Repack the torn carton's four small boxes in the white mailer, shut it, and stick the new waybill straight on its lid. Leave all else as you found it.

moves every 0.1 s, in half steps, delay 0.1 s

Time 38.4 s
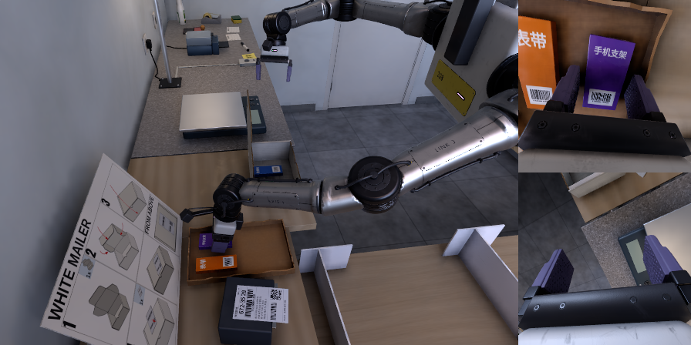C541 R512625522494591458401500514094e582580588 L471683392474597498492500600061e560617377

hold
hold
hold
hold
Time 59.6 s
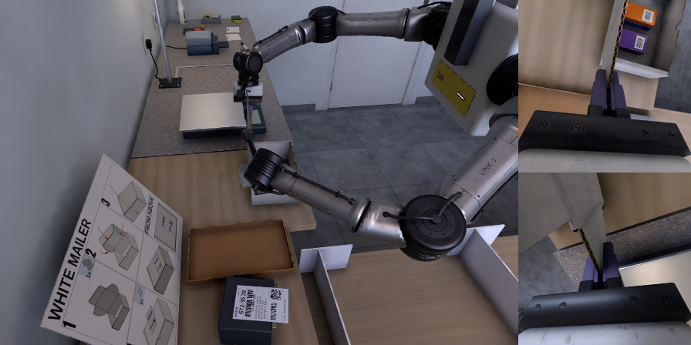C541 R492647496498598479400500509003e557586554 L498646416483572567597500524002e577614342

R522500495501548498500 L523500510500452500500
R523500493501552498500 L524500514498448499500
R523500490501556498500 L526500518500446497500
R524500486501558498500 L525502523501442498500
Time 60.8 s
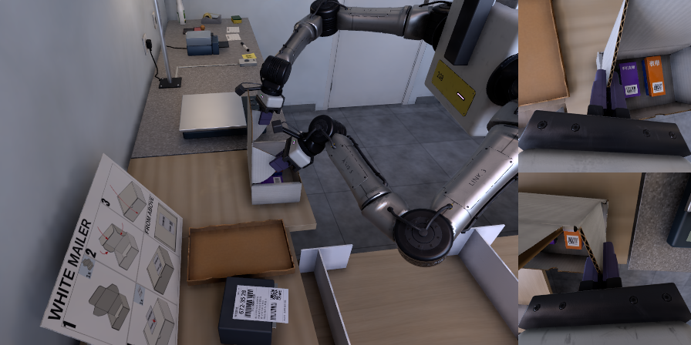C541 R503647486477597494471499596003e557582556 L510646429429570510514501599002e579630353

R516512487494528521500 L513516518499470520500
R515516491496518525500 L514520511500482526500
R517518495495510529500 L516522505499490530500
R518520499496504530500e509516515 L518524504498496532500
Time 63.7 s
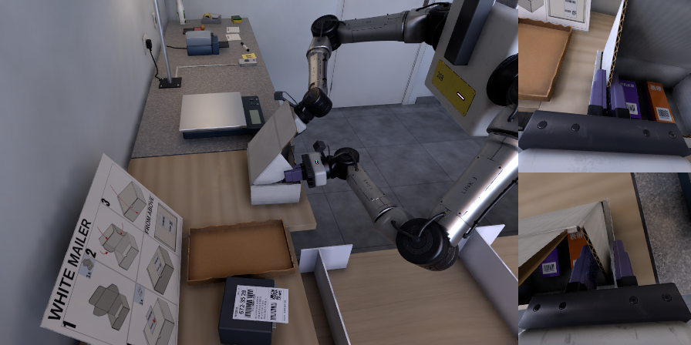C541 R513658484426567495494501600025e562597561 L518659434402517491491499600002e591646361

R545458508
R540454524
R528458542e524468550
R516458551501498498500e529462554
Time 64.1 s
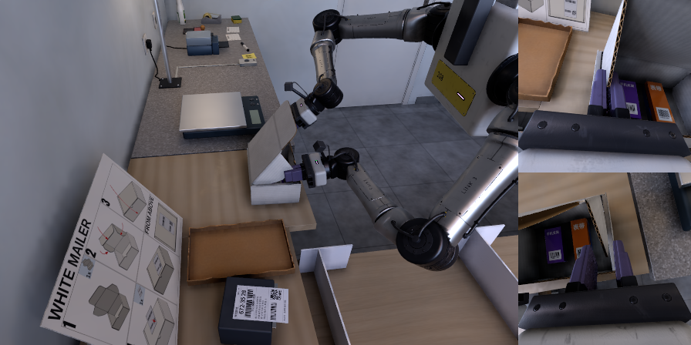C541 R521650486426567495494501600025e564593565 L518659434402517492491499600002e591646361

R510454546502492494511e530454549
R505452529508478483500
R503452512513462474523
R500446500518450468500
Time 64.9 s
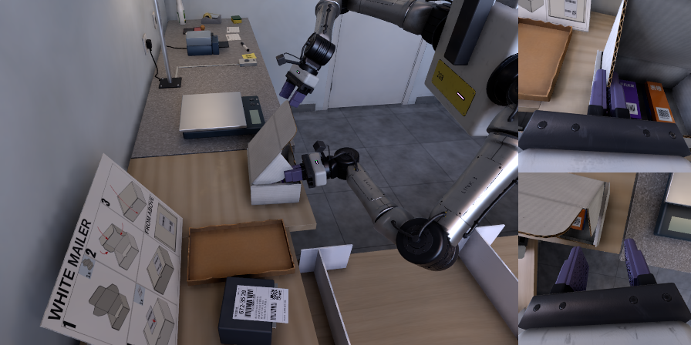C541 R523628494458589480447494585059e571564576 L518659434402517491491499600002e591646361

R496460479516450467511
R491466467517452475500
R482472452517454485507e461478436
R472482429517448491500e450482412
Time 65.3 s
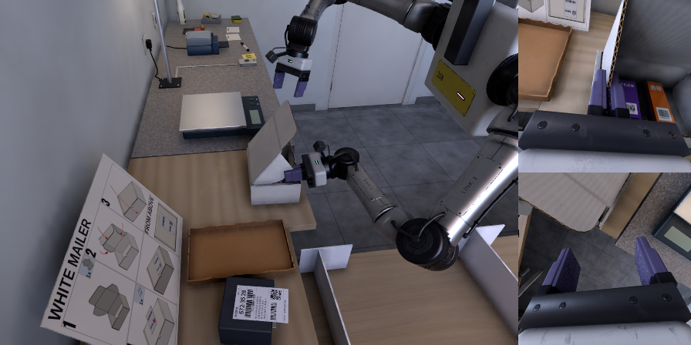C541 R522619488484597481421499561078e565558566 L518659434402517491491499600002e591646361

R463492412518444494506e445490392
R462500400519442495500
R460502399519442495505
R463504405518446496500
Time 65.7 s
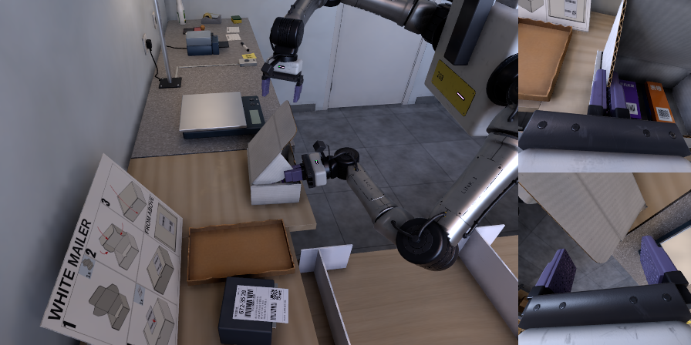C541 R515618473494599489405498530087e556557549 L518659434402517491491499600002e591646361

R466506417515452497500
R474512439511466499500
R484522462507478498500e490514441
R498532483e496512473
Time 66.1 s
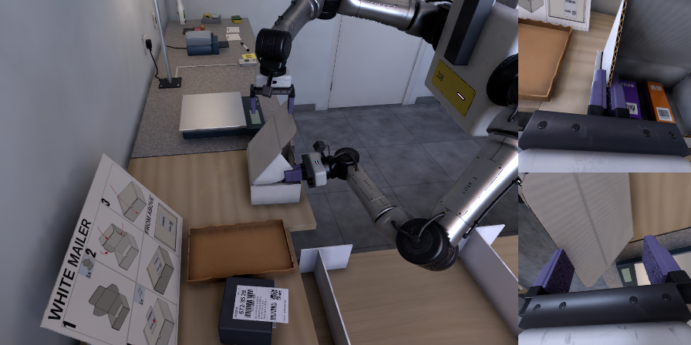C541 R508619456500600499400500497092e550561526 L518659434402517492491499600002e591646361

R510540497
R523542503
R528540504
R523544503501500498500
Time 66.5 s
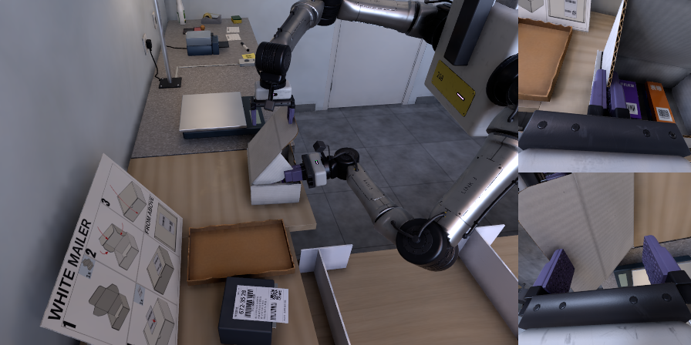C541 R510626454500600500400500493092e549564524 L518659434402517491491499600002e591647361

R518552504502500494500
R509556502502500488500
R499556502501500483500
R490554500502500478500e495544468
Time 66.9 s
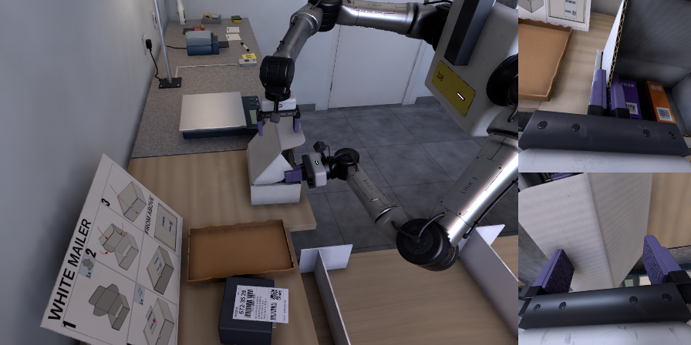C541 R514635454506600501400506493093e549569524 L518659434402516491491499600002e591647361

R486552499503502474500
R483546499503502474500
R483542499503502474484
R486534499503500477500
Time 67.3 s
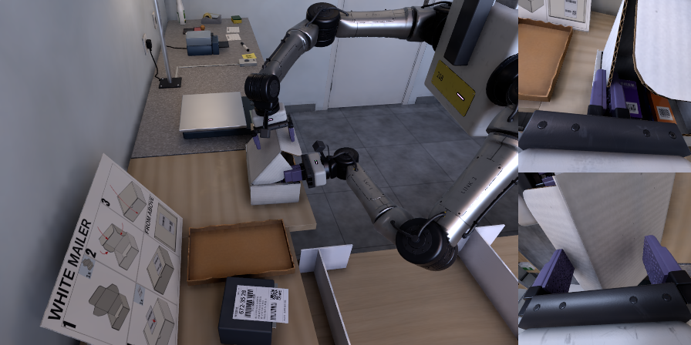C541 R512645454524597502403524493093e548579516 L518659434402517491491500600002e591646361

R490528500502500481500 L502500501500500500514
R496516499500502490500
hold
hold
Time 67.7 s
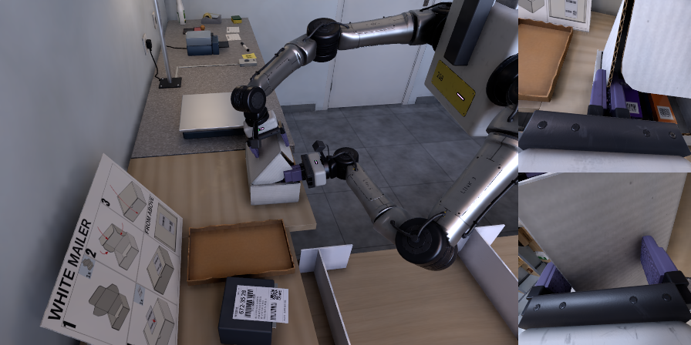C541 R510650454538593503408538493084e549586508 L518659434402517491491500600002e591647361

hold
hold
L503500500
L513498500
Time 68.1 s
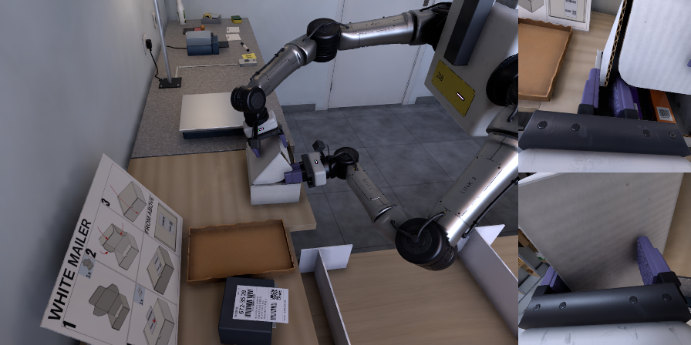C541 R510650454537593503408537493078e549586508 L518659434402517491491500600016e591647361

L527496501
L542494502
L552492503e517506491
L544490489e516498480
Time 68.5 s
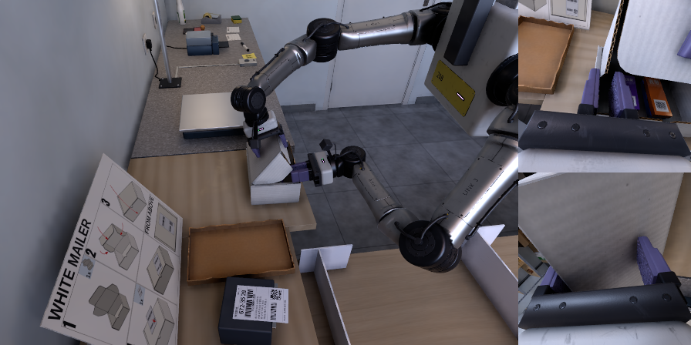C541 R510650454537593503408537493078e549586508 L524658434402517491491500600016e593648360

R502504501 L532490472e518492468
R504510501500500510500 L522492453e522486453
R512518502499500520500 L516492444e522480446
R516528502497500533500 L511492450
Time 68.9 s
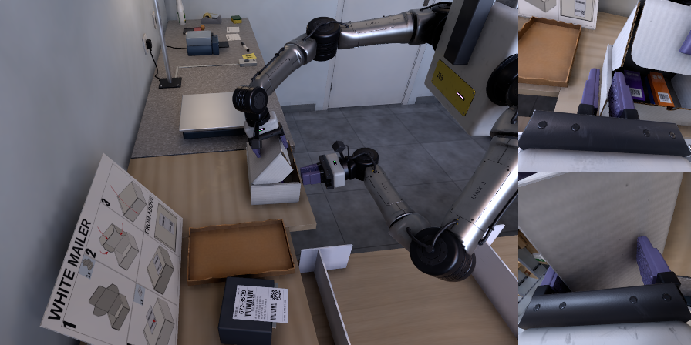C541 R510651454533594503406533493078e549586509 L531656427402517491491500600016e597646354

R520536503496502543500 L509492463
R522542505495502547500e499478550 L506496482
R520544503497500546500e501476534
R514538501497500536500
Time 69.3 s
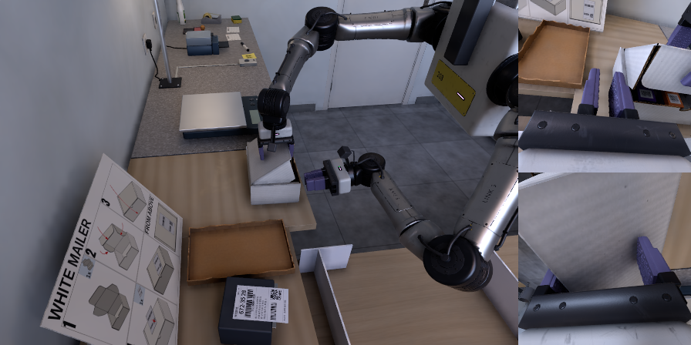C541 R513657454503600501400503493078e548581520 L532655421402517491491500600016e600643347

R510530503497500526500
R507518501497500513500
R504510501 L500500500
hold
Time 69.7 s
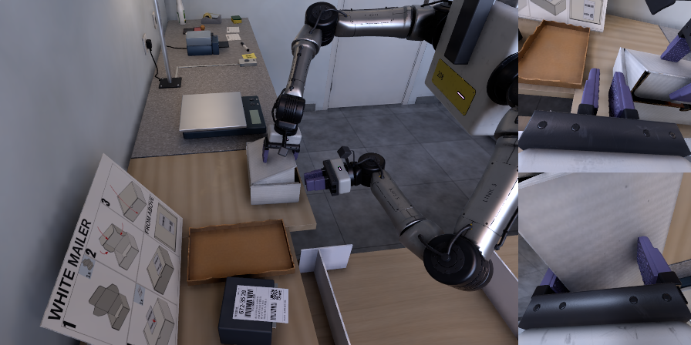C541 R515661454485599499401485493079e548579523 L532655421402517491491500600016e600643347

hold
R516506502501500493513
R528506504502498488515
R530516504502498481500
R523526503501500476500
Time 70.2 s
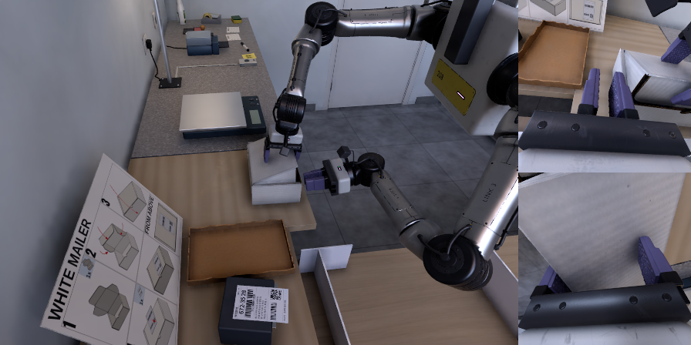C541 R517661454487599499401487492088e548579524 L532655421402517491491500600016e600643347

R514530501502500478500
R507526501
R504518501
hold
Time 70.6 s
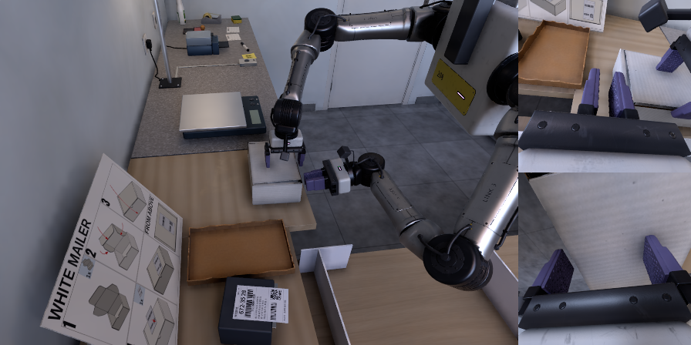C541 R519666455499600500400499492094e549584523 L532655421402517491491500600016e600643347

hold
R504490501 L501498493493502499500
R506474502501500496489e499478504 L502496484480506499500
R495452506500502497500 L502492471464510500500
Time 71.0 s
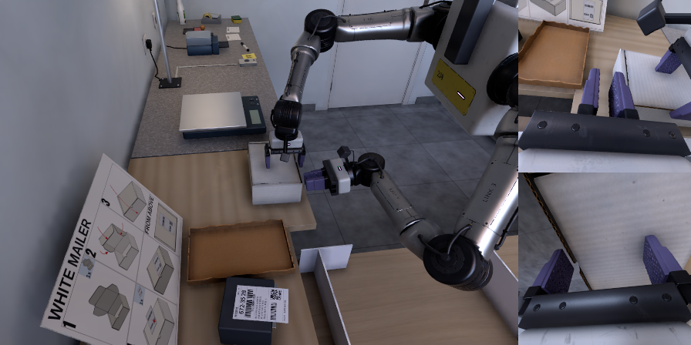C541 R520666455499600500400499492094e549584523 L532655421402517491491501600016e600642346

R479440517500502500460 L500488462449512500500
R455438531500500500460 L499484456439514500500e493448451
R435446543501500498460 L500486452433516501500e495442448
R426450546500500500460 L500486449430516501500e502440446
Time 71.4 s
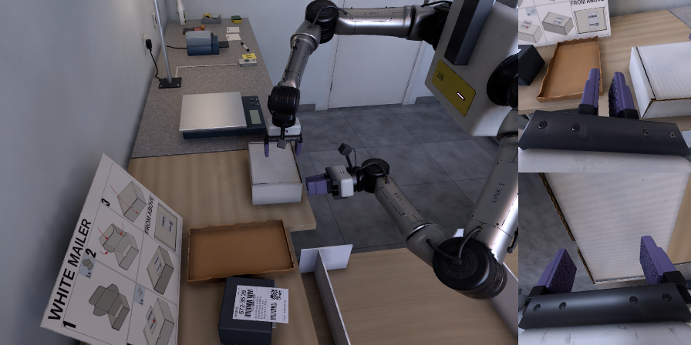C541 R514653460500600500400500492077e549576527 L532652413401514495501539592016e599632335

R430454544500500500460 L500488449429518500500e510442449
R447466535500500500460 L501490450429518500500e512442453
R464478523500500500460 L500492452433516501500e514446457
R484490510500500500464 L500492452443514501500e515448461
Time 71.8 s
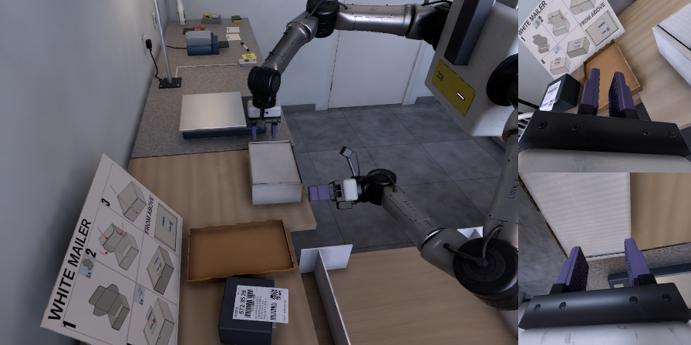C541 R502645468500600500400500492041e549574529 L532650402401512501510579561016e601620326

R493496505 L500496452452512500500
L499498433459510500500
L497500411464508500500
L495504391464508500500
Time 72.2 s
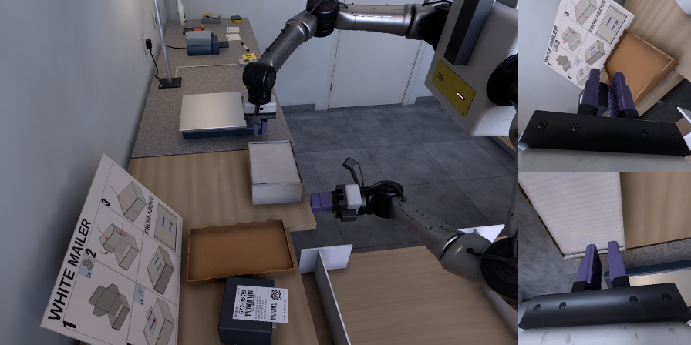C541 R500644469500600500400500492009e549574529 L532649393401512504513593533016e605613320

L494510385464508500500
L492516384464508500500
L491520386469508501507
L487524385480506499500
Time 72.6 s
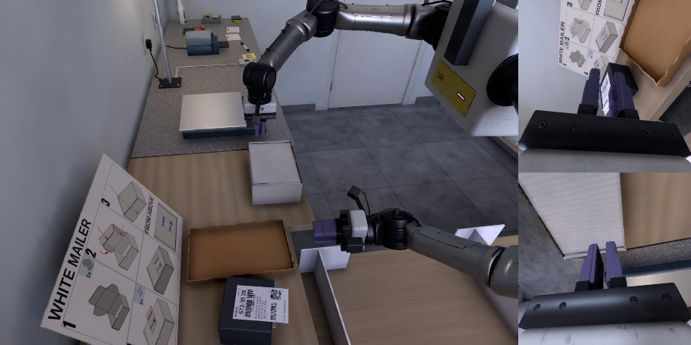C541 R500644469500600500400500492009e549574529 L531651370401513507514599508016e617601311

L486526386493502499512e524472489
L485526394
L484524408500500500514
L488522432
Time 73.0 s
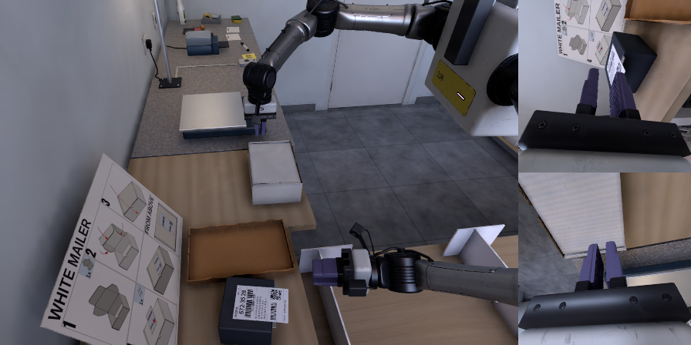C541 R500644468500600500400500492009e549574529 L528656347401514508514599499023e623595308

L493514454
L497508478
L499502492
hold
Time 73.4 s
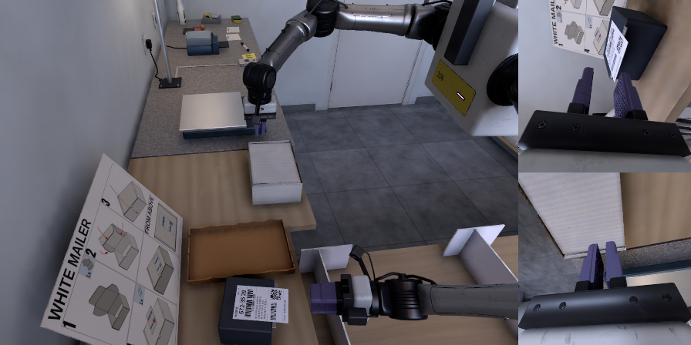C541 R500644469500600500400500492009e549574529 L526659336401514508514599499030e624595308

hold
L489506501
L479516501
R500500500 L463526504
L455532505
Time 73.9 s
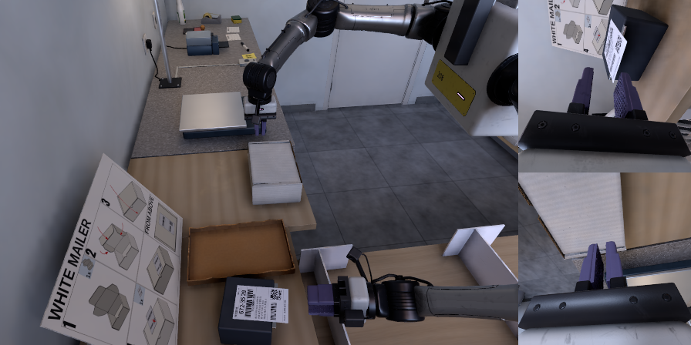C541 R500644468500600500400500492009e549574529 L524660336401514508514599499030e622597308

L452528505
L455518502
L462510500
L470506502e474508510
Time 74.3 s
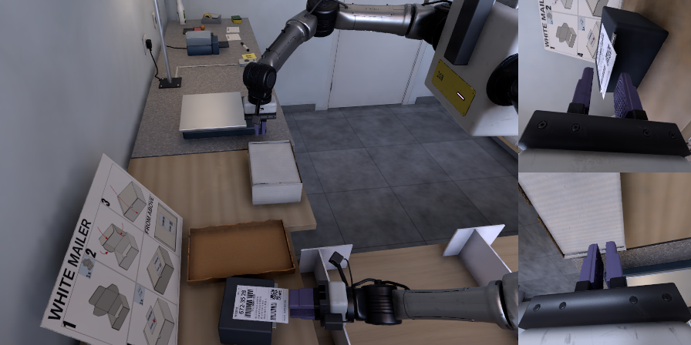C541 R500644469500600500400500492009e549574529 L514666337401514508514599499030e615603312

L483504502
hold
hold
L502500501500500500470
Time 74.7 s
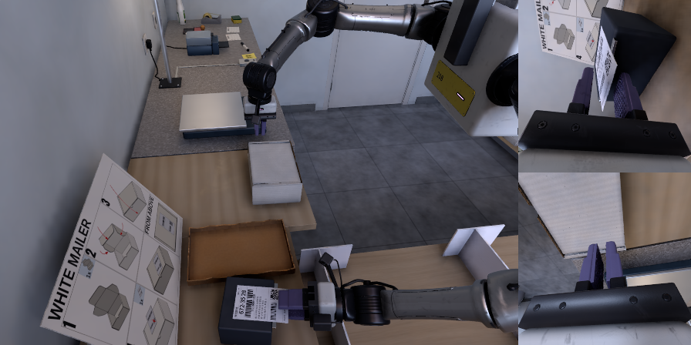C541 R500644469500600500400500492009e549574529 L510667337401514508514599499030e612604313

hold
hold
hold
hold
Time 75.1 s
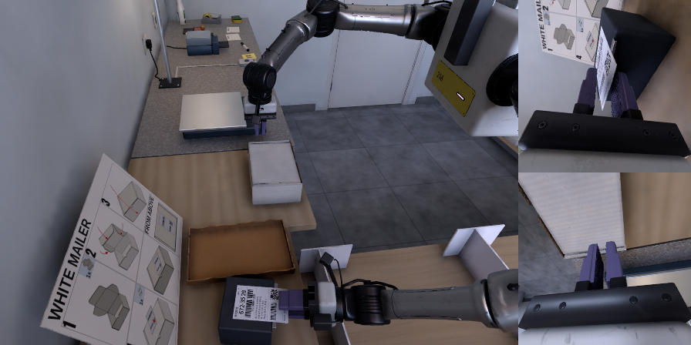C541 R500644468500600500400500492009e549574529 L510667337401514508514599499018e612604313

hold
hold
hold
hold
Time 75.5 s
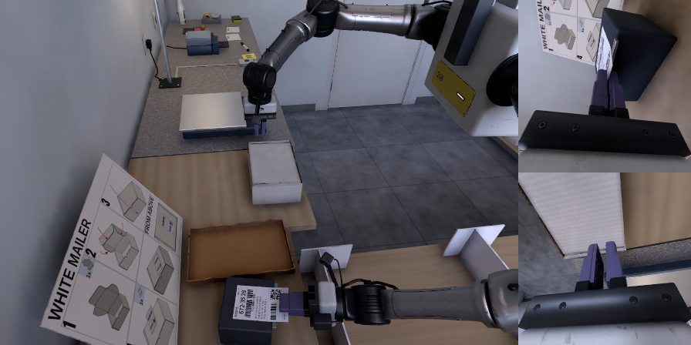C541 R500644468500600500400500492009e549574529 L510666337401513508513599499000e612604313

hold
L503488500
L506472499
L512446504
L516432515
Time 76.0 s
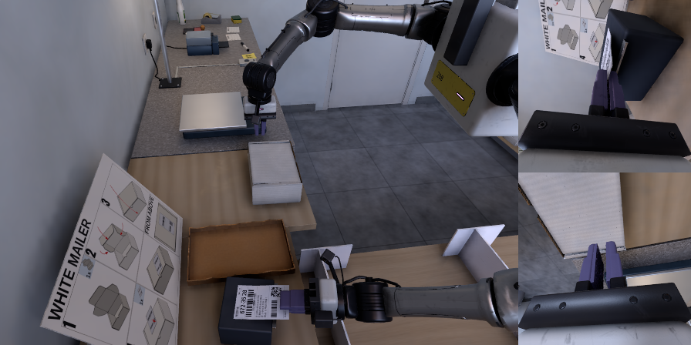C541 R500644469500600500400500492009e549574529 L511663337401514508514599499000e613602312

L513434538500498500500
L507450565500496500500
L503472592500496500500
L502488607500496500500e462516516
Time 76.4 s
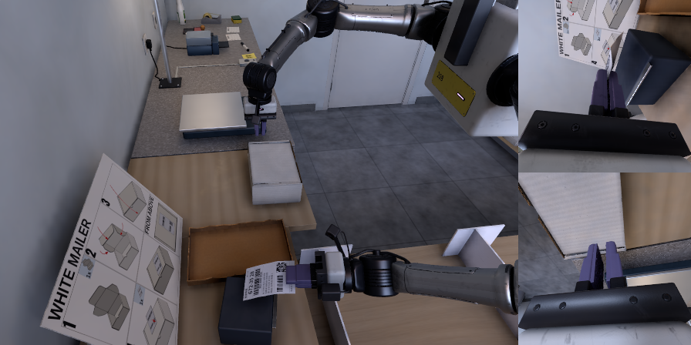C541 R500644468500600500400500492009e549574529 L513650347401514506514599499000e617597310

L502494614500496500500
L502494614500494500500
L503496615
L503496615501496498500e438536540
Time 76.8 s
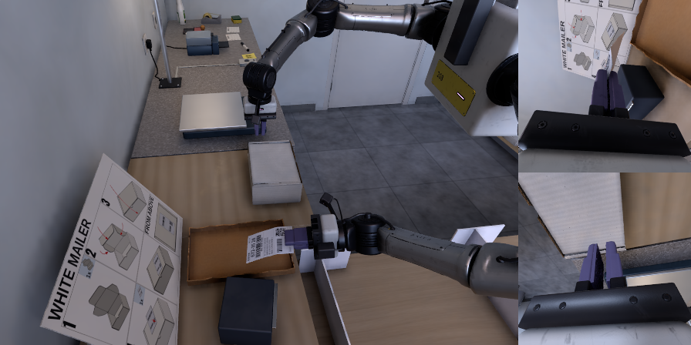C541 R500644468500600500400500492009e549574529 L514649370401515502515599499000e608602314

L503496615500496497500
L502494614498494499500
L502496614500494500500
L500496615501496498500e431544571
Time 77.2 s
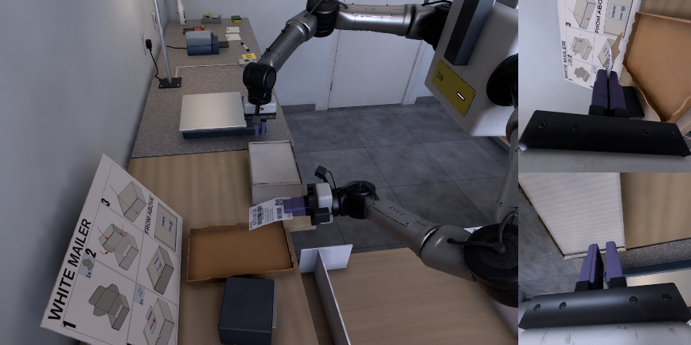C541 R500644468500600500400500492009e549574529 L515648393401516499516599499000e596610323

L502494614501496498500e432540576
L502494614500496500500e436540584
L503496615500494500500e441544594
L503496615e446540597
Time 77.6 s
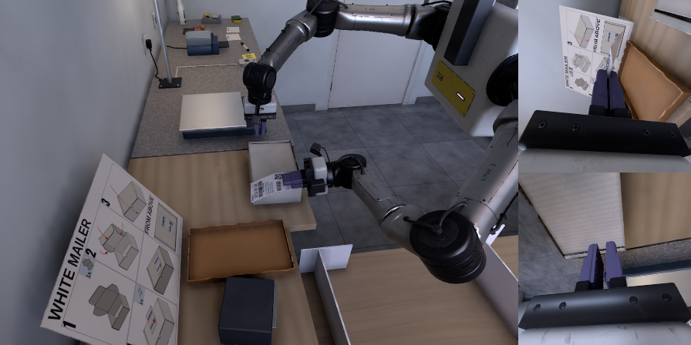C541 R500644468500600500400500492009e549574529 L516647416401516496516599500000e582619339

L504496613501496498500e452538602
L507500613501496498500e458536607
L510504613500496500500e467534609
L513508612500498500500e474532607
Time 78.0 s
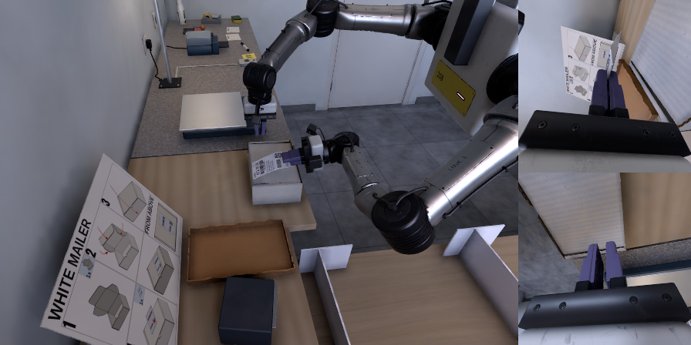C541 R500644468500600500400500492009e549574529 L517647440402517493517599501000e572627360

L515510604e482526600
L518512591e489522588
L513508567
L508508545
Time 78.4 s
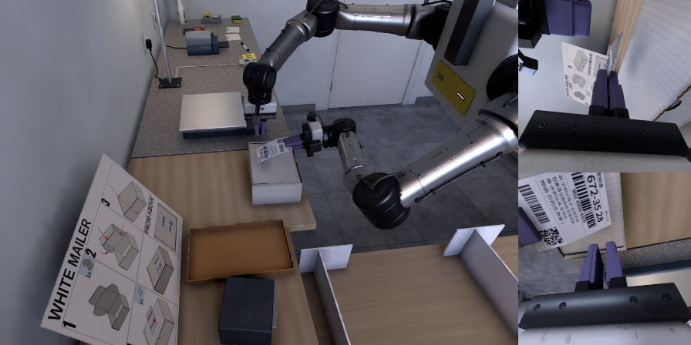C541 R500644469500600500400500492009e549574529 L520649460402517492517599502000e568632381

L504504521
hold
hold
hold
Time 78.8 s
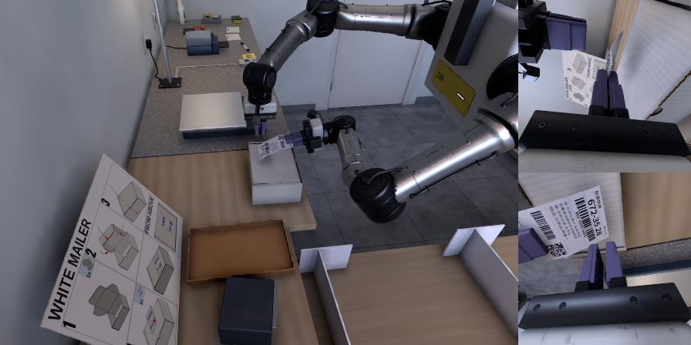C541 R500644468500600500400500492009e549574529 L521650464402517492517599501000e568634387

hold
L498510499
L497522498498502499500
L497530498
R500502500 L498530499500502500500
